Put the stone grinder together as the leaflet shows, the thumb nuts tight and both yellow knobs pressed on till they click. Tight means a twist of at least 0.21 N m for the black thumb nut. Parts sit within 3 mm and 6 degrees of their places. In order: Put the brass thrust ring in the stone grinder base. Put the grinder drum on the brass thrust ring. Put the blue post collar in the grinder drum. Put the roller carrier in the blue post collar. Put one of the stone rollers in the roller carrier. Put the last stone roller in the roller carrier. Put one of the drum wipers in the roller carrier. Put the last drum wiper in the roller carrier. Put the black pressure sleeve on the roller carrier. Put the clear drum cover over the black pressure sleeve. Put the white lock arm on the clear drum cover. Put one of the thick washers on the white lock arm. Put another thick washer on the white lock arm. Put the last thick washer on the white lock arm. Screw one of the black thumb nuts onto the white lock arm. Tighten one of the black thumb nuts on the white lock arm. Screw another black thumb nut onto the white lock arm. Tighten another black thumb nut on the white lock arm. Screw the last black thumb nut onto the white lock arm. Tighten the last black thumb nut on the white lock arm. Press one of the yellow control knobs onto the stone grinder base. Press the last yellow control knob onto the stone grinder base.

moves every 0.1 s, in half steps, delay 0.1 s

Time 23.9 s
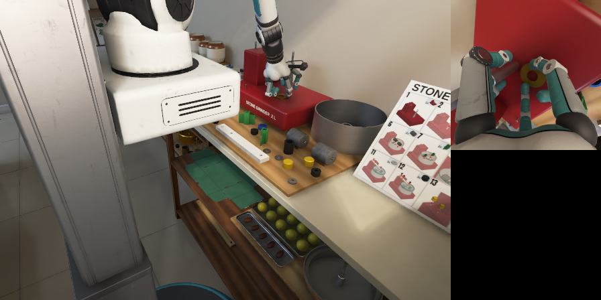C531 R556594517532590530407536493053t500451647i525489650m516522608r483521650l453485647e507459441

R498450499500504500500
R496420499502508501500
R495400497500510500500
R496388499500510500500
R494388502500510500500
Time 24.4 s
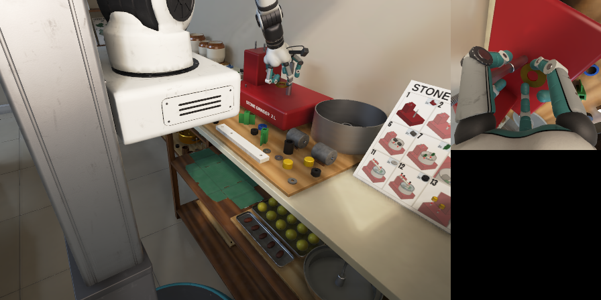C531 R556579518534590529407536498053t500451647i526490651m516522608r483521650l453485647e503449435

R497390503500510500500
R502394506500510500500
R509412510500510500500
R518436514498508501500
R531468520498506501500
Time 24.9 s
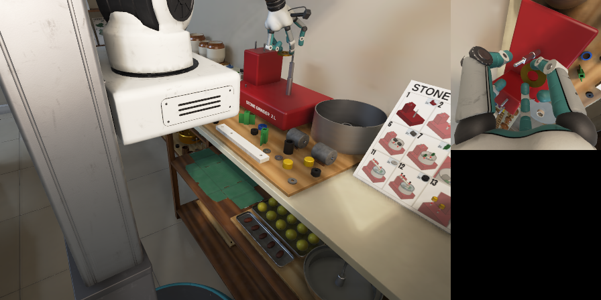C531 R556552519536590526407536507053t500451647i526490651m516522608r483521650l453485647e497438426

R539494522500506500500
R534506517
R524508510502504499500
R511504503
hold
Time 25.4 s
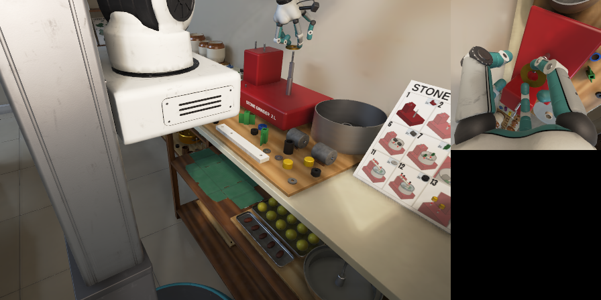C531 R564549525537590523407535511053t500451647i526490651m516522608r483521650l453485647e501443430

hold
hold
hold
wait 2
R499512498
R499528498
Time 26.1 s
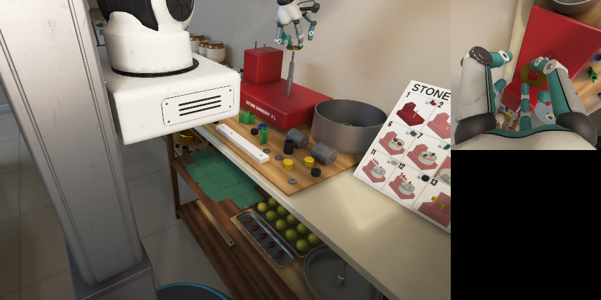C531 R565550525537590524407535512053t500451647i526490651m516522608r483521650l453485647e501443430

R499544496
R499548496
R499544496
R499534496
R499534496
